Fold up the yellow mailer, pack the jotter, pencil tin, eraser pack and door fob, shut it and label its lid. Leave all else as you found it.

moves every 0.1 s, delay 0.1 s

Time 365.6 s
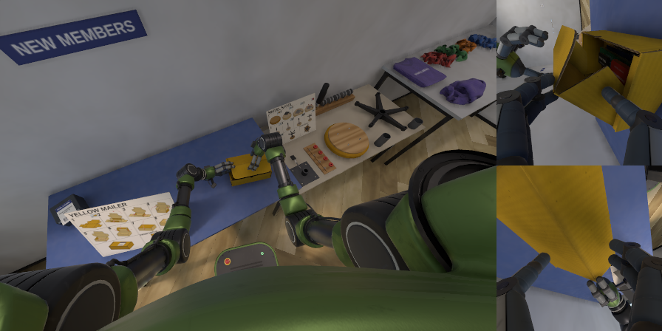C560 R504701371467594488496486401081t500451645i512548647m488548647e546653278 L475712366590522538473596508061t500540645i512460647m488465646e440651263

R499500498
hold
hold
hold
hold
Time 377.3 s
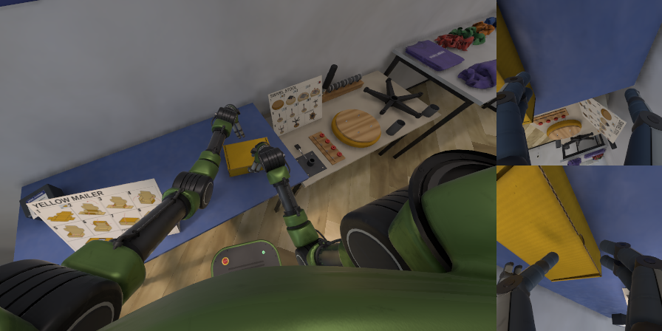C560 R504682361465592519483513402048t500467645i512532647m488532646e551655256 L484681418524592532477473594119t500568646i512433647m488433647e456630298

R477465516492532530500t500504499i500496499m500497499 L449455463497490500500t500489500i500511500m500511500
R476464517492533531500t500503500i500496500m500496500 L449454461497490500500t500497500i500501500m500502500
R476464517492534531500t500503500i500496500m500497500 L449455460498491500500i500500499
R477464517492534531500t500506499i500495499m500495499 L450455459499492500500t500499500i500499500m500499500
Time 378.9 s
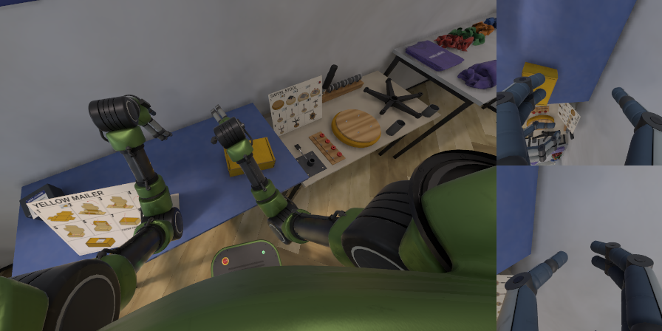C560 R470630387468523592462408510032t500476645i512524647m488524647e527648285 L413620361510592539443474578092t500555646i512446647m488446647e430644278

R477464513498536528500 L481481480
R483472509498528521500
R492484505499515512500
hold
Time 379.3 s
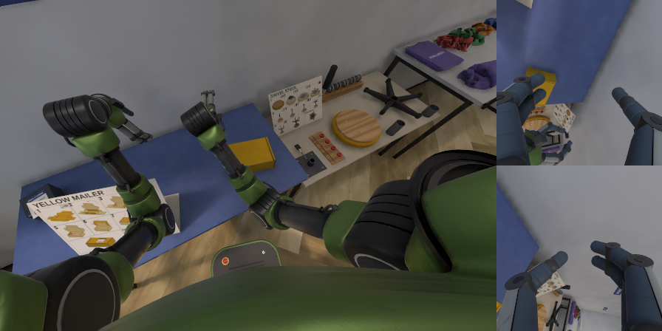C560 R463618391500521598498402521032t500476645i512524647m488524647e514640293 L407614354509591540441473576092t500555646i512446647m488446647e427643280

hold
hold
hold
hold
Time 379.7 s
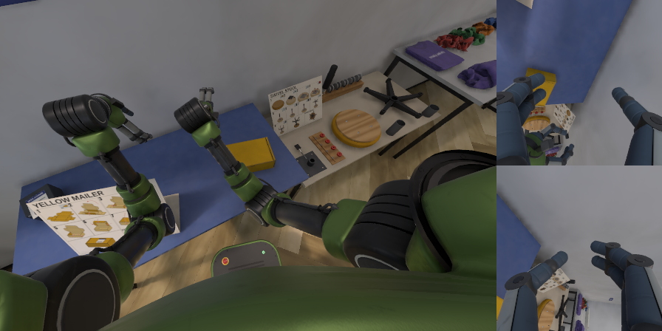C560 R463618391501521598500402521032t500476645i512524647m488524647e513640293 L406613354509591540441473576092t500555646i512446647m488446647e427643280

R501500499 B500501501
B500506504
L501499499 B500513510
B500522516
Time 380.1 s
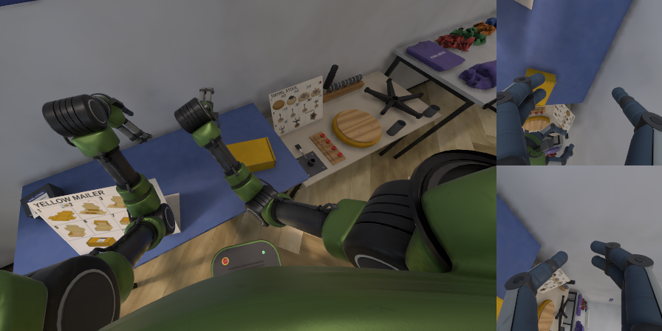C560 R463618391501521598500402521032t500476645i512524647m488524647e513640292 L406613354508592539441473576092t500555646i512446647m488446647e426643279

B500530522
B499538528
B499545534
B499551538
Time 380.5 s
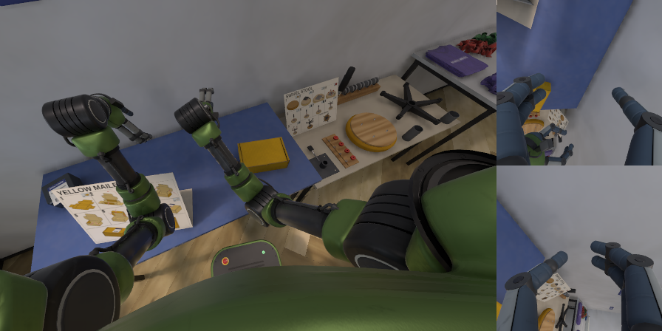C560 R462618391501521598500402521032t500476645i512524647m488524647e512640292 L406613354508592539441473576092t500555646i512446647m488446647e426643279

B499555541
B498559544
B498562547
B498564549
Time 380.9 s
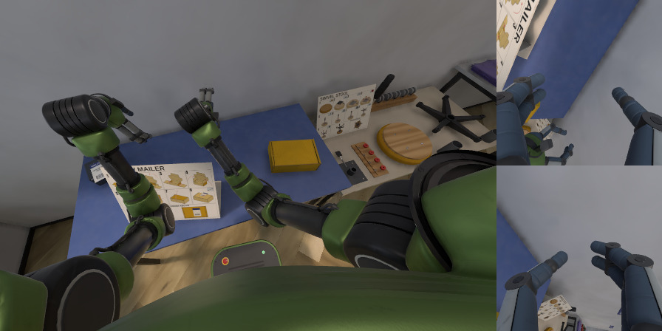C560 R463618391501521598500402521032t500476645i512524647m488524647e513640292 L406614354509592539441473576092t500555646i512446647m488446647e426643279

B498564549
B497564549
B498563548
B498561546
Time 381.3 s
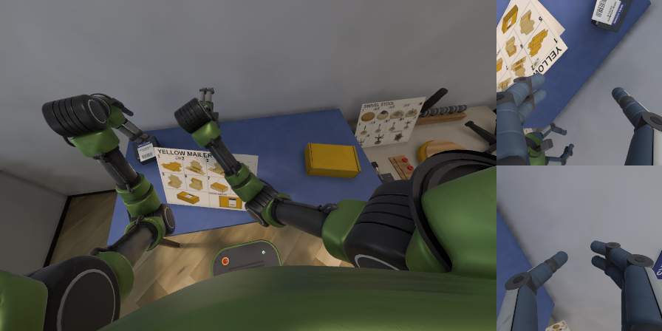C560 R463618391501521598500402521032t500476645i512524647m488524647e514640292 L407614354509591539441473576092t500555646i512446647m488446647e427643279

B498557542
B498552539
B499546535
B500540531
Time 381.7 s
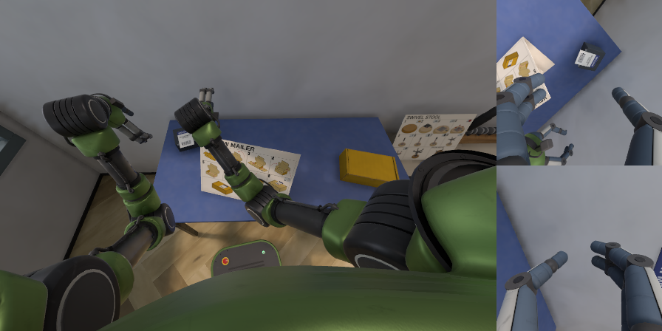C560 R463618391501520598500402520032t500476645i512524647m488524647e512640292 L407614354509591540441473576092t500555646i512446647m488446647e425643278

B500533525
B500525519
B500517513
B500509507
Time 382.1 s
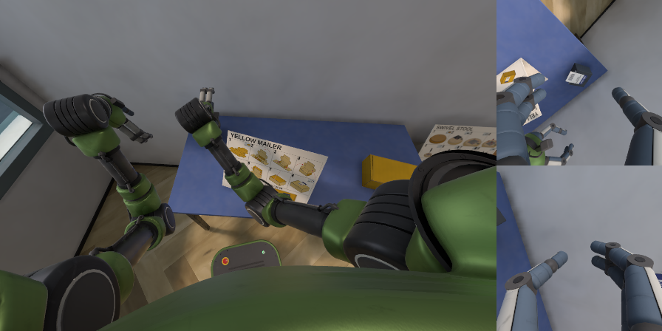C560 R464618391501520598500402520032t500476645i512524647m488524647e514640293 L407614354509591540441473576092t500555646i512446647m488446647e428643280

hold
hold
hold
hold
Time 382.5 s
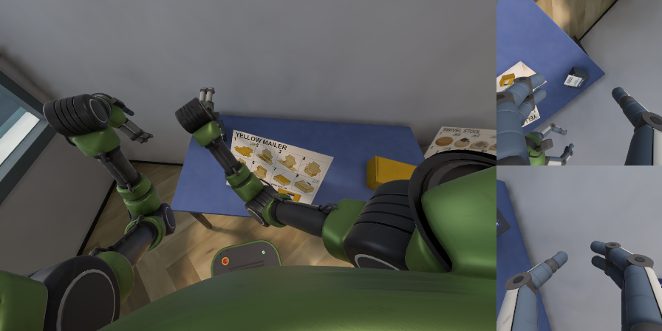C560 R463618391501521598500402521032t500476645i512524647m488524647e514640293 L407613354509591540441473576092t500555646i512446647m488446647e427643280

hold
R496526500501501499500
R495553501501502499500
R494573501501503499500
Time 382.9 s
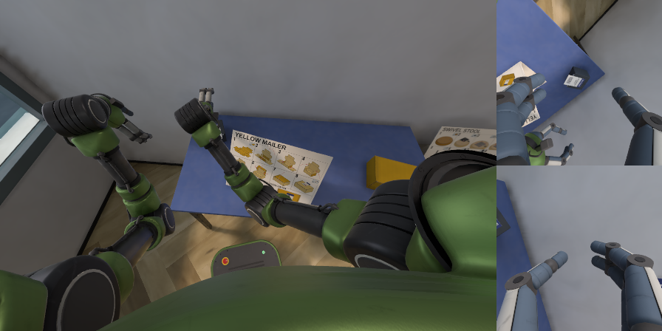C560 R463620391501520598500402520032t500476645i512524647m488524647e514640292 L406614354509591540441473576092t500555646i512446647m488446647e427643280

R494575501501502499500
R493576501501502499500
R493576500
R493576499 L501499499
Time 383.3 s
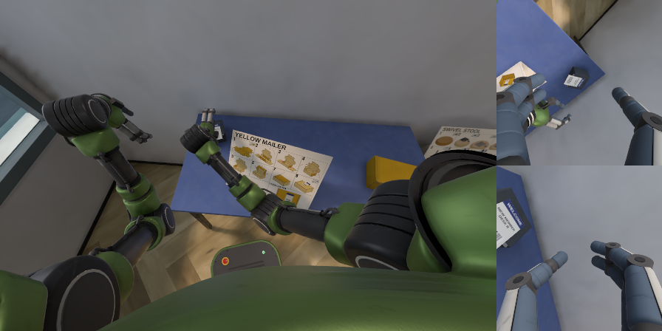C560 R460646392505519598499402519032t500476645i512524647m488524647e519645286 L406614354509591540441473576092t500555646i512446647m488446647e427643280

R493576499500499501500
R494575499
R494573499499498502500
R496562499498498502500
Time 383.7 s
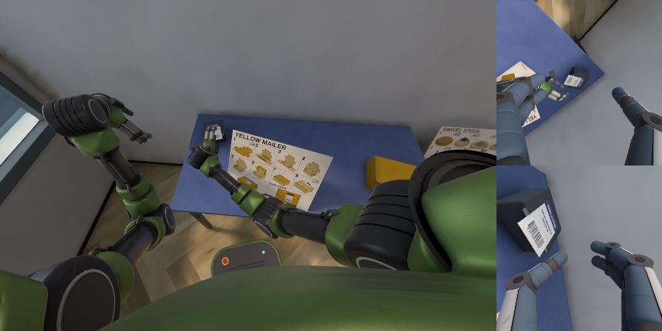C560 R457674393505518598499402518032t500475645i512524647m488524647e520646285 L406614354509591540441473576092t500555646i512446647m488446647e427643280

R497547499
R499527499498499501500
hold
hold
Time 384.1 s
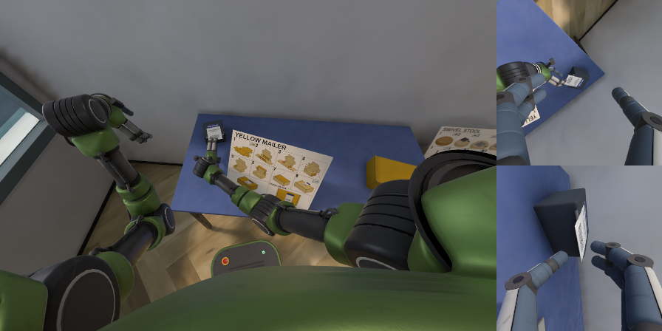C560 R455694392504520598500402520032t500475645i512524647m488524647e517644287 L406614354509591539441473576092t500555646i512446647m488446647e427643280

hold
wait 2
R502499500
R503498500
hold
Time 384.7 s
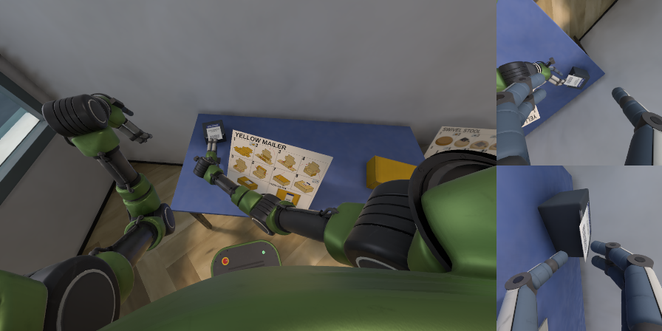C560 R455694393503521598501402520032t500475645i512524647m488524647e518644287 L406614354509591540441473576092t500555646i512446647m488446647e427643280

hold
hold
R500499508
R499499516
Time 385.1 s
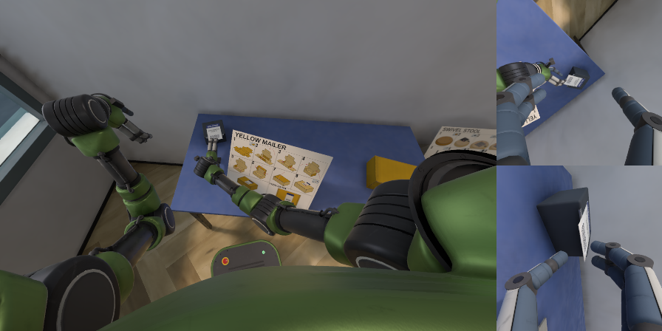C560 R455694393503521598501402521032t500475645i512524647m488524647e517644287 L406613354509591540441473576092t500555646i512446647m488446647e427643280

R499499523
R499499522500499500500t500503500i500496500m500495499
R500499516t500504500i500495500m500494499
Ri500495500m500494500
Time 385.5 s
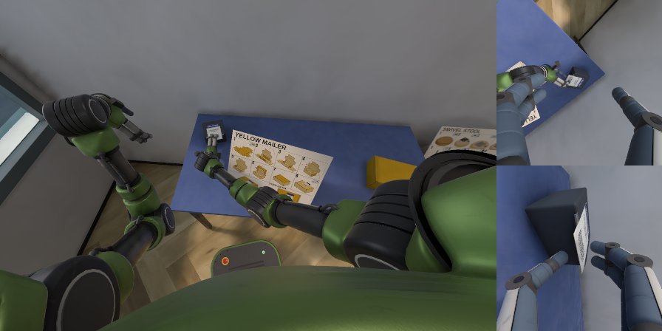C560 R455694401503520598500402520029t500477645i512522647m488522647e514641292 L406614354509591539441473576092t500555646i512446647m488446647e427643280

Rt500504500i500495500m500495500
Rt500504500i500495500m500495500
Rt500504500i500495500m500495500
Rt500504500i500495500m500495500
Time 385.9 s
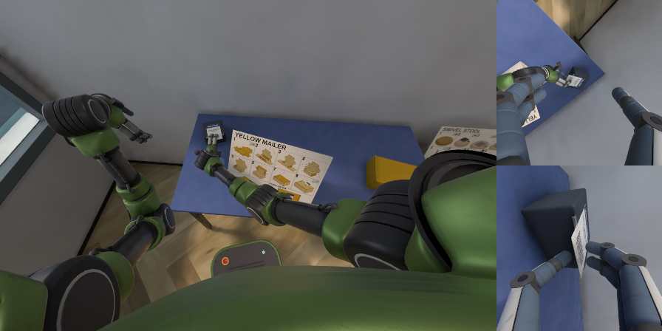C560 R455694402502520598500402520016t500482645i512516647m488515647e514640294 L406613354509591540441473576092t500555646i512446647m488446647e427643280

Rt500504500i500495500m500495500
Rt500504501i500495500m500495500
Rt500504501i500495500m500495500
Rt500504500i500495500m500495500
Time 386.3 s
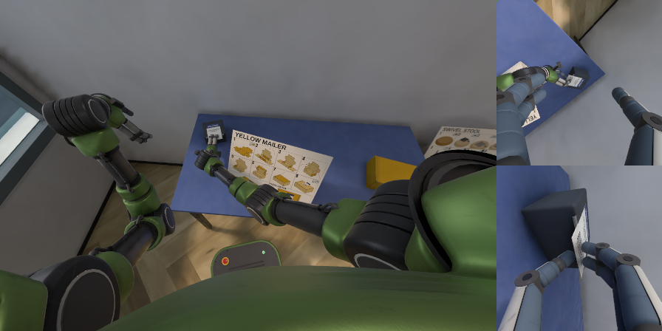C560 R455694402502520598500402520006t500487646i512510647m488509647e514640293 L406614354509591539441473576092t500555646i512446647m488446647e427643280

Rt500506500i500495500m500495500
R502498499t500506500i500495500m500496500
R502495497t500505500i500499500m500499500
R502490495t500503498i500496498m500496498
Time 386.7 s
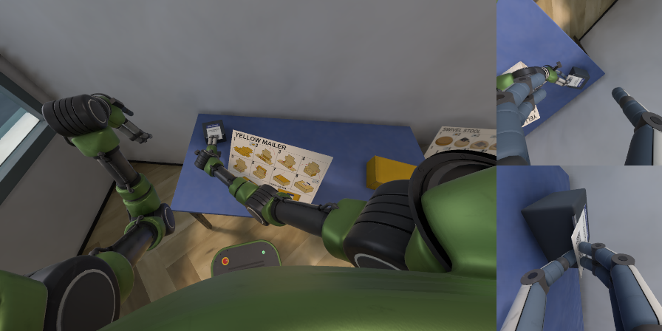C560 R455693401502520598500402520000t500491647i512507648m488507648e514640293 L406614354509591540441473576092t500555646i512446647m488446647e427643280

R503487494t500507495i500493496m500493496
R503484492t500510494i500491496m500490495
R501477488i500493496m500492496
R499470484i500493497
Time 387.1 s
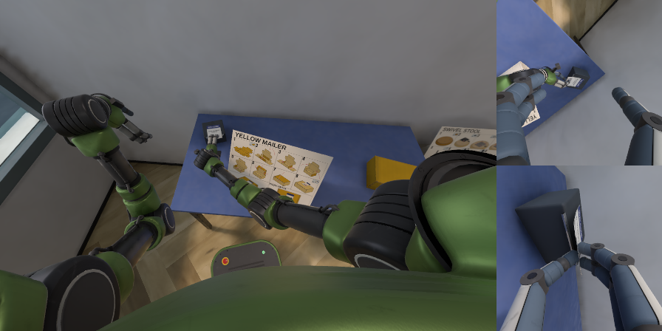C560 R455688399502521598500402521000t500492645i512505646m488505646e516642290 L406613354509591540441473576092t500555646i512446647m488446647e427643280

R499467481
R501463483
R509451493498500499500m500493497
R517437504496500497500
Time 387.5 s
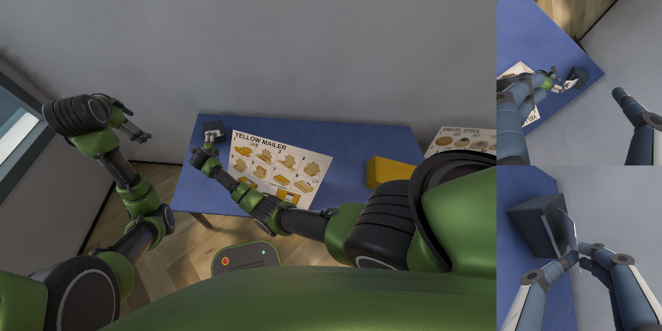C560 R455674394502521598500402521000t500492645i512505646m488505646e520645286 L406614354509591540441473576092t500555646i512446647m488446647e427643280

R524428512495501497500
R527426516496501498500
R529427518
R532429520501501501500
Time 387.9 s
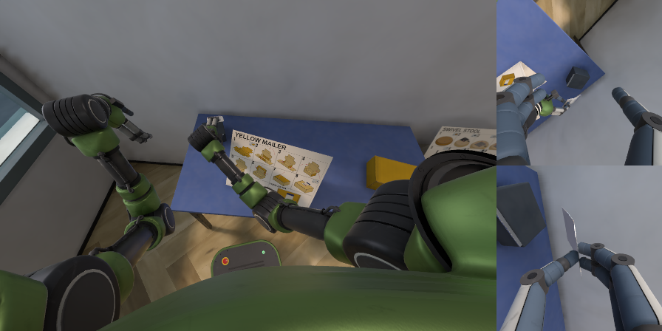C560 R464649399503527596497404527000t500492645i512505646m488505646e519643291 L406614354509591540441473576092t500555646i512446647m488446647e427643280

R536433523504501502500
R537440525507501503500
R527459518
R514480508503500501500
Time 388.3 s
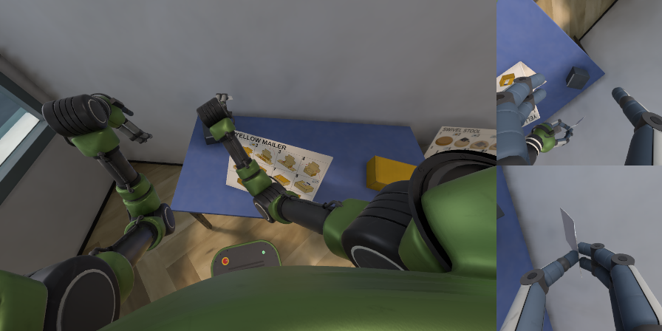C560 R476627407503521598500402521000t500492645i512505646m488505646e521641297 L406614354509591540441473576092t500555646i512446647m488446647e427643280

R504494501
hold
hold
hold
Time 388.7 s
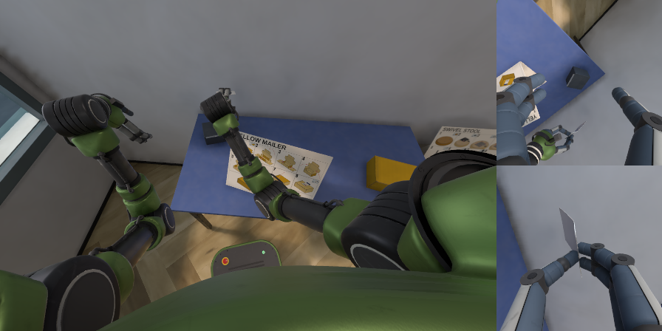C560 R477626408503521598500402521000t500492645i512505646m488505646e521641297 L406614354509591540441473576092t500555646i512446647m488446647e427643280

hold
R501500499
hold
hold
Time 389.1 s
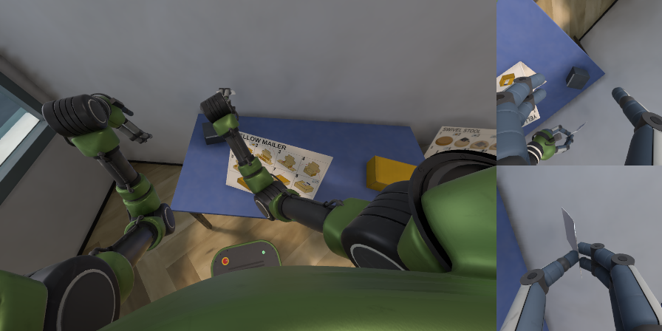C560 R477626407503521598500402521000t500492645i512505646m488505646e521641297 L406614354509591539441473576092t500555646i512446647m488446647e427643280

hold
B500497498
B500490492
B500480483
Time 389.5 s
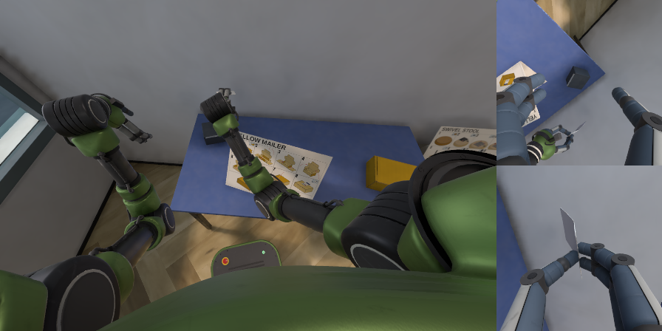C560 R477626408503521598500402521000t500492645i512505646m488505646e522641298 L407614354509591540441473576092t500555646i512446647m488446647e428643280

B499470474
B498460466
B498452459
B497445454
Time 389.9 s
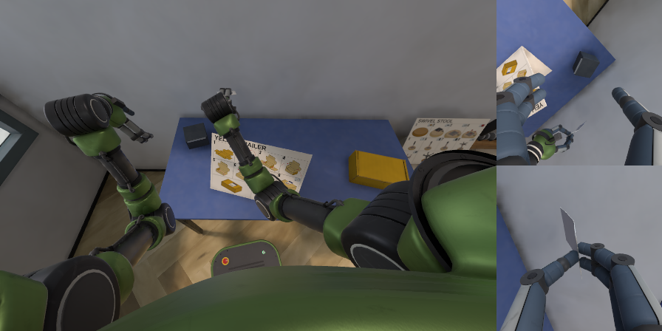C560 R478626408503521598500402521000t500492645i512505646m488505646e519641297 L408614354509591540441473576092t500555646i512446647m488446647e425643278

R501499498 B496439449
B496435445
B496433443
B496433442
